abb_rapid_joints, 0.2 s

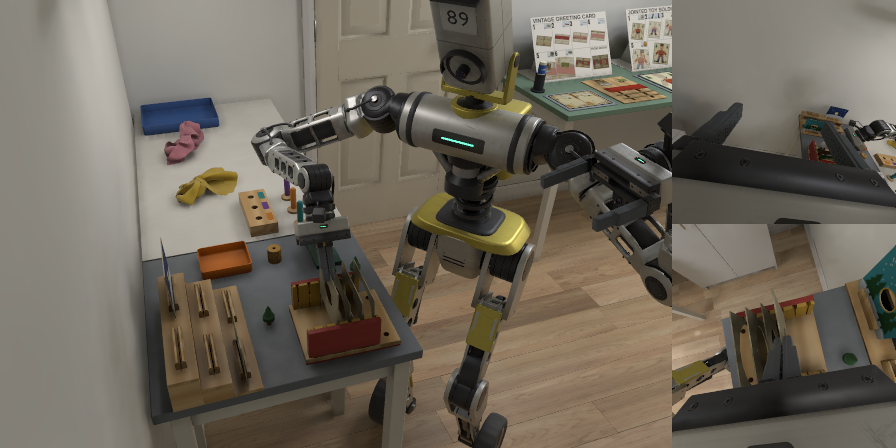R joints 46 59 -54 130 -117 70 13, 398 -140 157, 35 40 -85, 76 -64 1, 1. L joints 38 53 25 121 -86 86 1, 407 299 500, 76 -61 -23, -62 -78 1, 110. Torso joints 424. Base. Camera 1175 406 919, -69 -47 -55, -56 83 0
T_ROB_R: MoveAbsJ [45.5,58.5,-54.1,130.2,-116.8,69.6,13.4], vmax, fine, tool0;
T_ROB_R: g_MoveTo 0.9;
T_ROB_L: MoveAbsJ [38.3,53.0,25.2,121.3,-86.4,85.8,1.0], vmax, fine, tool0;
T_ROB_L: g_MoveTo 110.0;
Set_torso [423.9];
Set_base [0.0,0.0,0.0];

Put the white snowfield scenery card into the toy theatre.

T_ROB_R: MoveAbsJ [42.2,58.4,-55.7,128.8,-120.5,66.5,12.6], vmax, fine, tool0;
T_ROB_R: g_MoveTo 0.0;
